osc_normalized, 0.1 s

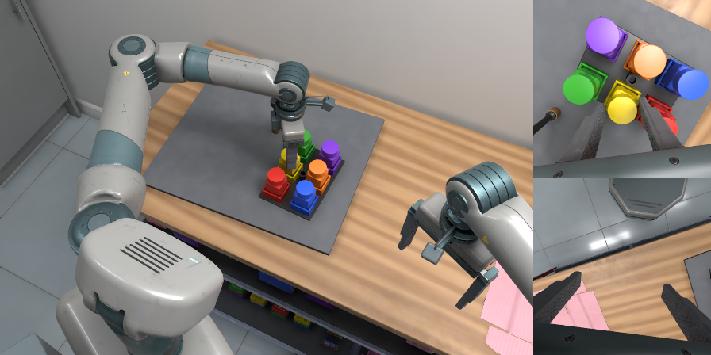R 510 -115 1098, 0 0 -100, 0 100 0, 128. L 557 357 895, 0 0 -100, -50 -87 0, 53. Base. Camera 68 -253 1958, 31 46 -83, 81 -59 -2

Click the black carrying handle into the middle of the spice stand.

[0.000, 0.000, 0.000, 0.000, 0.000, 0.000, -1.00, -0.007, 0.002, 0.042, 0.000, 0.000, 0.000, 0.17, 0.000, 0.000, 0.000]
